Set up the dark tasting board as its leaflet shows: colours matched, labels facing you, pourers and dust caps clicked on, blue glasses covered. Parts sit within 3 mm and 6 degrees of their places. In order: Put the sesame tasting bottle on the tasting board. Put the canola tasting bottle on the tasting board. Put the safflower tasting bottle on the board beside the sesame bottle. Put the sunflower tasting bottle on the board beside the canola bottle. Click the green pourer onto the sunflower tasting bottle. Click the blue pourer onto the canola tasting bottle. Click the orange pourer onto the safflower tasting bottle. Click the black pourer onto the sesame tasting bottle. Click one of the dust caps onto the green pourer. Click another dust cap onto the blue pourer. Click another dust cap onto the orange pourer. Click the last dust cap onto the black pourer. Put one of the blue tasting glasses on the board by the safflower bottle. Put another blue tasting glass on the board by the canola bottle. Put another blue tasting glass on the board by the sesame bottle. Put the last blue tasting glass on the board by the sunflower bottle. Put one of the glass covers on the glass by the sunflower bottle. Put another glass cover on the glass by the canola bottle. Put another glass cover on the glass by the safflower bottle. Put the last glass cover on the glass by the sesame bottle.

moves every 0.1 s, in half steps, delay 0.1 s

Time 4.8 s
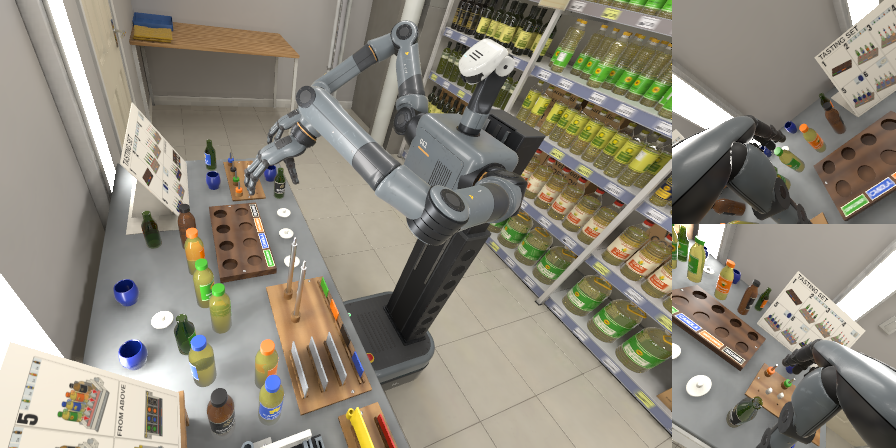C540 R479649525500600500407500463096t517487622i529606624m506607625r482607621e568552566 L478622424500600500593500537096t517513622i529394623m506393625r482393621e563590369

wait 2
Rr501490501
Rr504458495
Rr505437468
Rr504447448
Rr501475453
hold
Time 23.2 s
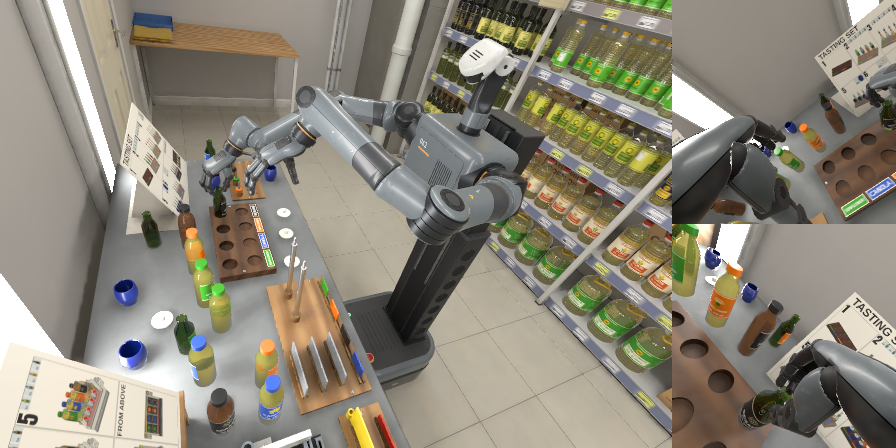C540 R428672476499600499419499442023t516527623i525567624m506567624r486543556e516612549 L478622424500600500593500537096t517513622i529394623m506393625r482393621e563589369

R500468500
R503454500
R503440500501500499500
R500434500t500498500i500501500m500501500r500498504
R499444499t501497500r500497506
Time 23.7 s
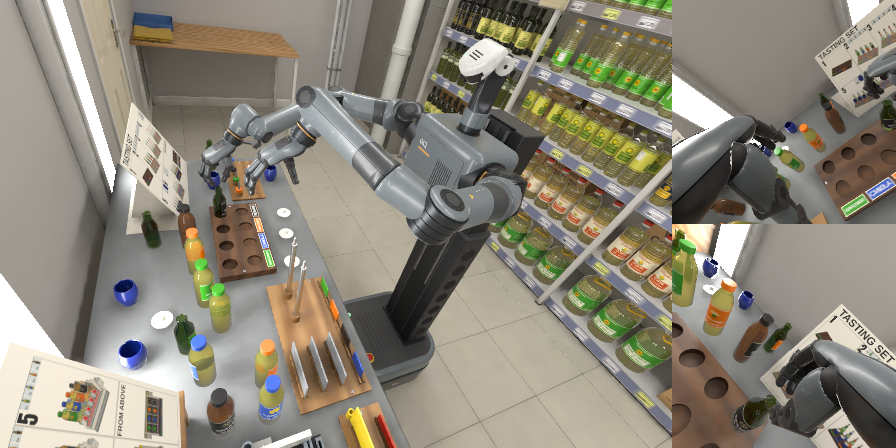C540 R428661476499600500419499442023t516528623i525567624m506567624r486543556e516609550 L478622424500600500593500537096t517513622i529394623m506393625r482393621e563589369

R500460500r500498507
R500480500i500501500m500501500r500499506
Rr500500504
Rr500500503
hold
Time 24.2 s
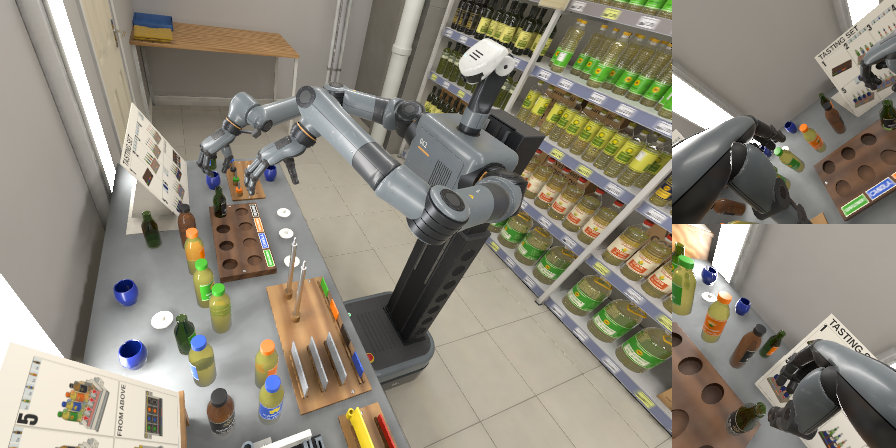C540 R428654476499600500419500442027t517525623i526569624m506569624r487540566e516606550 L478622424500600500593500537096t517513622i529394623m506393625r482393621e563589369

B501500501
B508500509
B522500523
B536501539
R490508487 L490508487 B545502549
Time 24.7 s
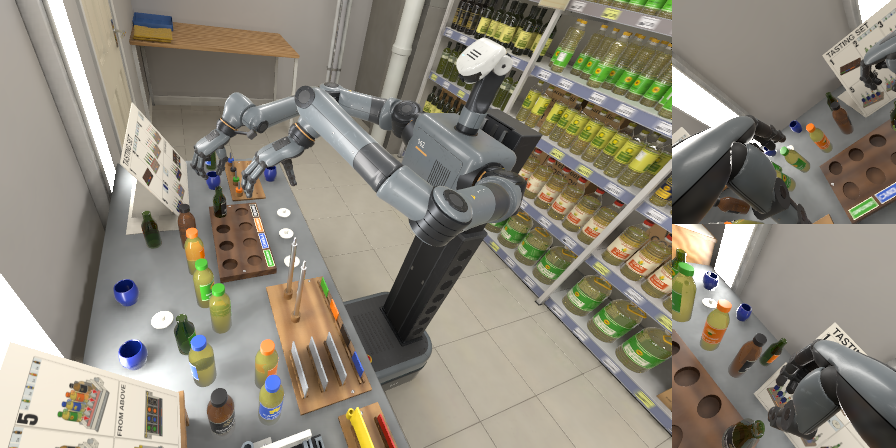C540 R424653467499600499421498439027t517525623i526569624m506569624r487540567e510606546 L476621417500600499591501541096t517513622i529394623m506393625r482393621e562589366

B547502552
R499502493501500499500 B543502545
R507494504 B532501533
B517501517
R511490517 L511492517
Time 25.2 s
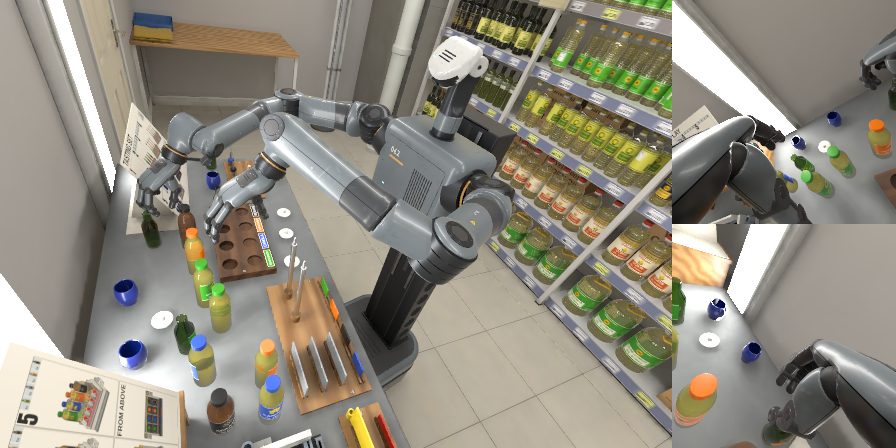C540 R405655422501600501432501426027t517525623i526569624m506569624r487540567e478606514 L465623381501600501583499555096t517513622i529394623m506393625r482393621e561589346

hold
hold
hold
L493506487
hold
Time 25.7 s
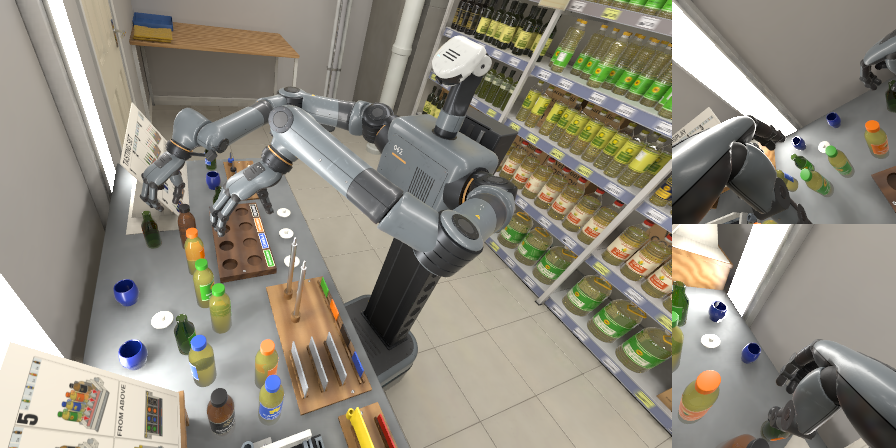C540 R408654426500600500432500427027t517525623i526569624m506569624r487540567e478606515 L467622385500600500584500555096t517513622i529394623m506393625r482393621e560589347

hold
hold
hold
R503496503t500498500i500502500m500502500
R497502508500506500500
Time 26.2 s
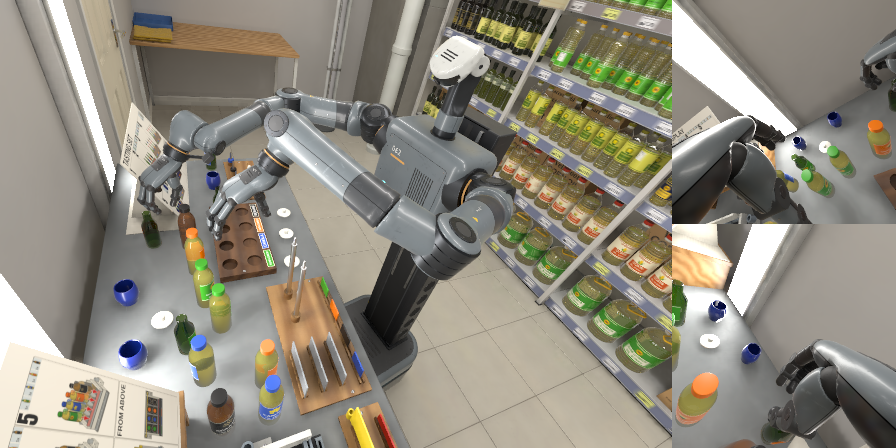C540 R407654425500600500432500427028t517525623i526569624m506569624r487540567e478606515 L467622384500600500584500555096t517513622i529394623m506393625r482393621e560589347

R496504524500512500500 L496504496
R496502550500520500500
R497498571500528500500
R497496582500534500500
R496500583500536500500
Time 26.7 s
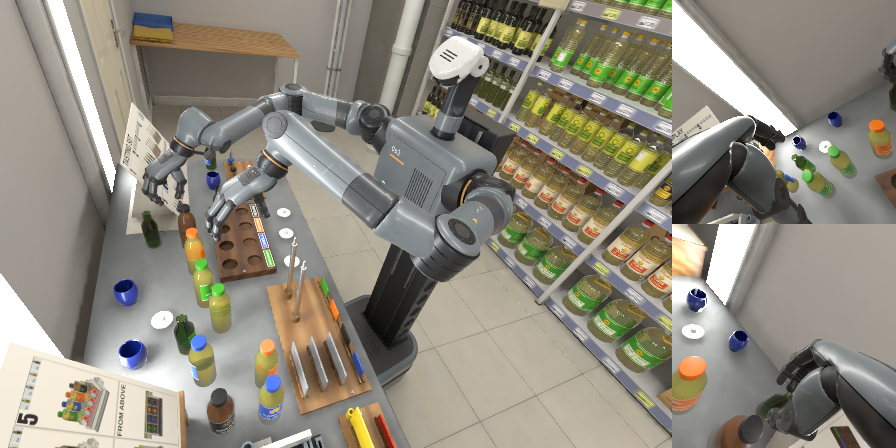C540 R406654437500600500420500440031t517523623i526571624m506571624r487540567e481604522 L466622384500600500583500555096t517513622i529394623m506393625r482393621e560590347

R493502583501536499500
R493502583501536499500
R495502582500534500500
R495502585500534500500
R495500585500536500500
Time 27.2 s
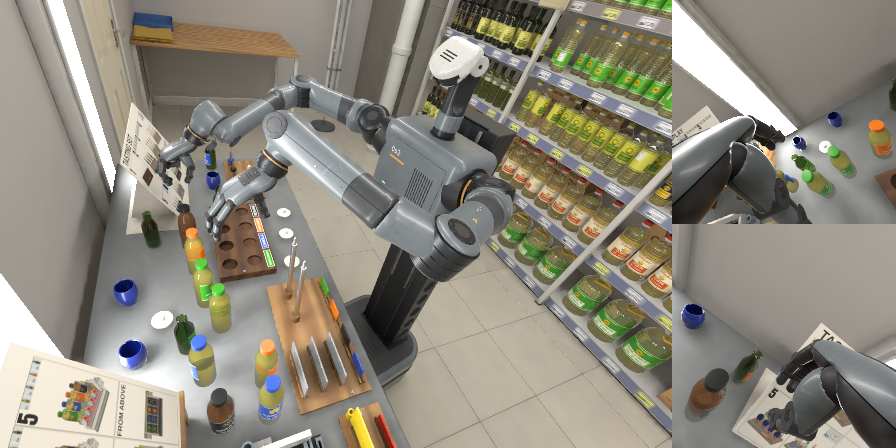C540 R404655462500600500404500473031t517523623i526571624m506571624r487540567e489599537 L466622384500600500583500555096t517513622i529394623m506393625r482393621e560590347

R495502585501536499500
R493504583501536499500
R495504582500536500500
R495506585500536500500
R495506585500536500500
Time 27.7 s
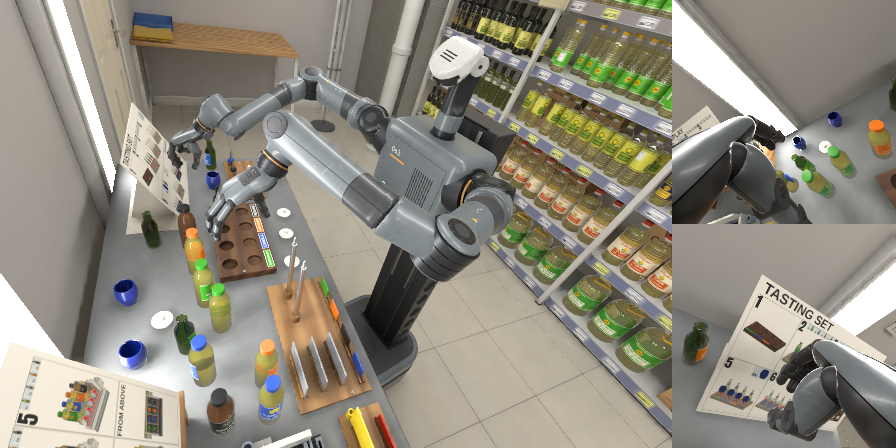C540 R402656485500600499400500507031t517523623i526571624m506571624r487540567e495594544 L466622384500600500583500555096t517513622i529394623m506393625r482393621e560589347

R495506585501536499500
R493506583501536499500
R493508583500536500500
R495508585501536501500
R496508583503536500500
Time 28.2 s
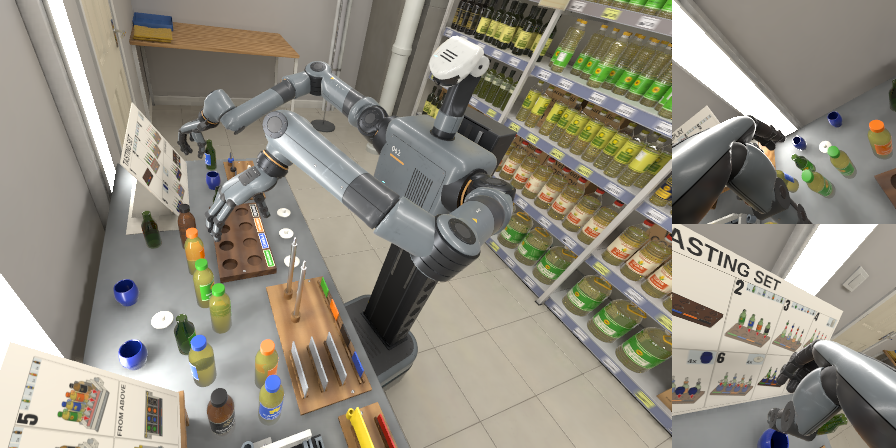C540 R401657506500600499407500537031t517523623i526571624m506571624r487540567e499591547 L466622384500600500583500555096t517513622i529394623m506393625r482393621e560589347

R495510585501536499500
R493510583500534500500
R495510585500536500500
R495512585500536500500e499500499
R495512585501536501500e497500497
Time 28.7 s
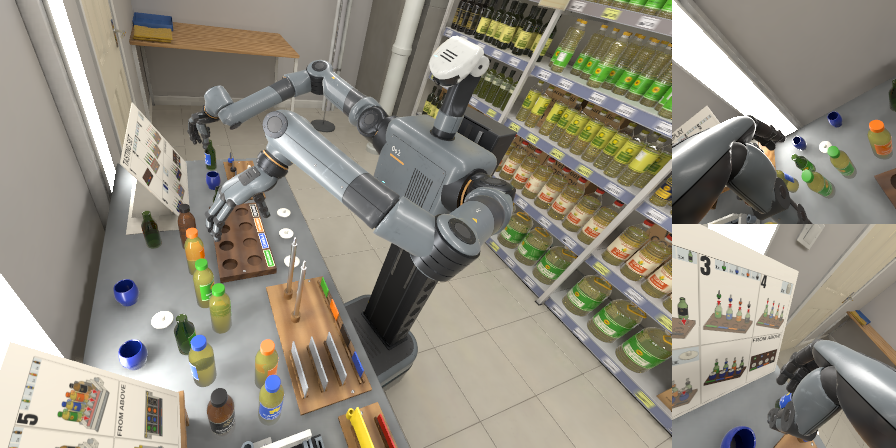C540 R399660529501600499424501565031t517523623i526571624m506571624r487540567e500590548 L466622384500600500583500555096t517513622i529394623m506393625r482393621e560589347

R493510583501536501500
R495512582501536499500
R495514579501534499500
R495514571501530501500
R497514551501522501500
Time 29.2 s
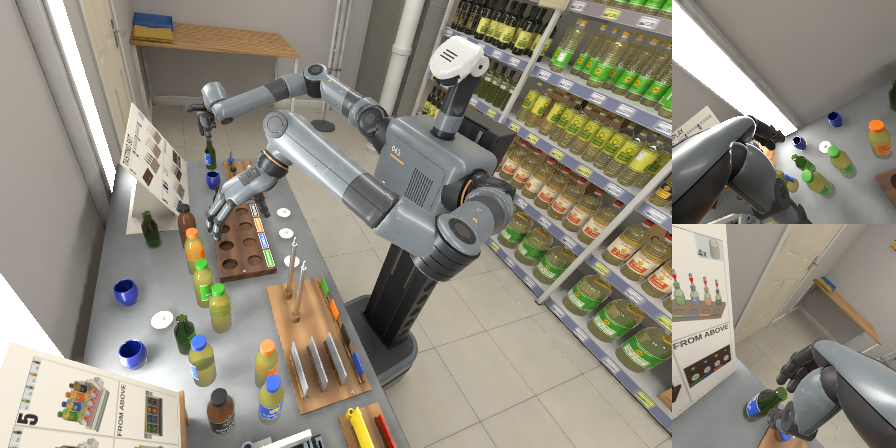C540 R397664551501600500450501586031t517523623i526571624m506571624r487540567e498593547 L466622384500600500583500555096t517513622i529394623m506393625r482393621e560589347

R499510533500514500500
R500504514
hold
hold
hold
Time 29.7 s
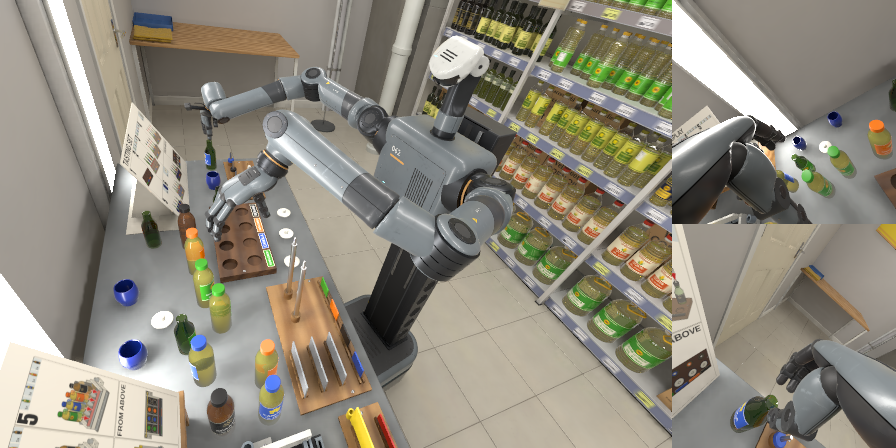C540 R397666557500600499457501590031t517523623i526571624m506571624r487540567e497596545 L466622384500600500583500555096t517513622i529394623m506393625r482393621e560589347

R500504500501500501500
R500510497
R500518497
R500522497501500499500
R499524499
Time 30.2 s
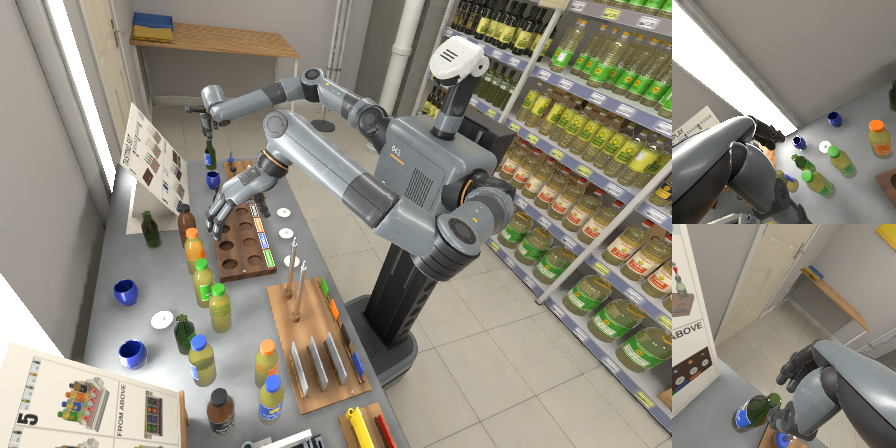C540 R397668557500600500457500590031t517523623i526571624m506571624r487540567e496597545 L466622384500600500583500555096t517513622i529394623m506393625r482393621e560589347

R500522500
R500518500
R501514501t500502500i500499500m500498500
R501508501t500504500i500497500m500496500
hold
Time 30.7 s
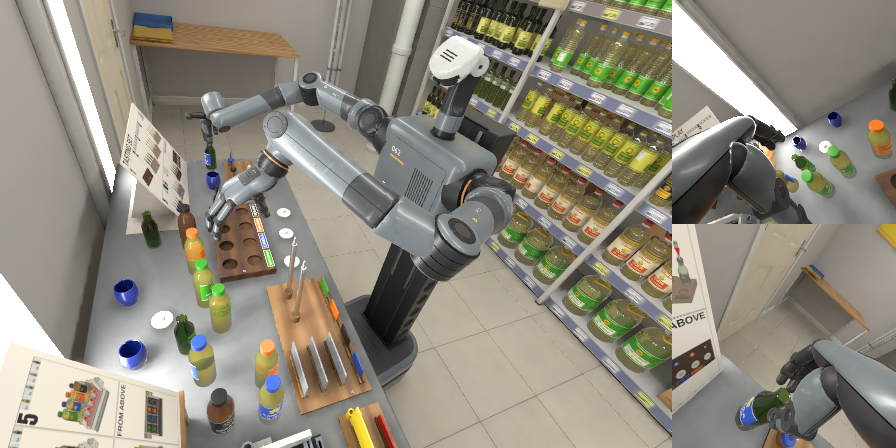C540 R397674557501600501458500591030t517524623i526570624m506570624r487540567e495600544 L466622384500600500583500555096t517513622i529394623m506393625r482393621e560589347

Rt500503500i500496500m500496500
Rt500503500i500497500m500496500
Ri500496500m500496500
Rt500503500i500496500m500496500
Rt500503500m500496500
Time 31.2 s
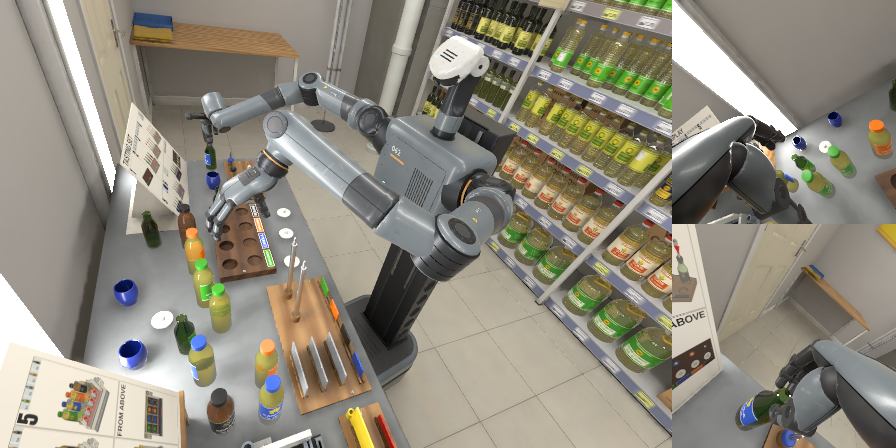C540 R397674557501600501457500591019t517528623i525564624m506563624r487540567e495600544 L466622384500600500583500555096t517513622i529394623m506393625r482393621e560589347

Rt500500501i500496500m500496500
Rt500498500i500498500m500501500
Rt501509497i500497499m500497498r500500499
Rt502521493i500493497m500493496r500500497
Rt502524492i499491497m500490496
Rt502517495i499492498m500492497r500500497
